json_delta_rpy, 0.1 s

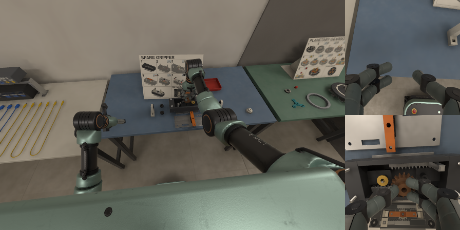R 645 -160 911, 0 1 -100, 0 100 1, 10, tips 0 -14 145, 12 13 146, -12 14 146. L 482 260 947, 48 0 -88, 0 -100 0, 31, tips 0 24 145, 12 -24 146, -12 -24 146. Base. Camera 124 -6 1530, 54 -5 -84, -10 -100 0

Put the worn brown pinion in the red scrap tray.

{"right": {"position": {"x": -1.1, "y": -14.2, "z": 4.7}, "grip": 0.00, "thumb": {"thumb_x": 0.0, "thumb_y": 1.1, "thumb_z": -0.5}}, "left": {"position": {"x": 0.0, "y": 0.4, "z": -0.1}}}
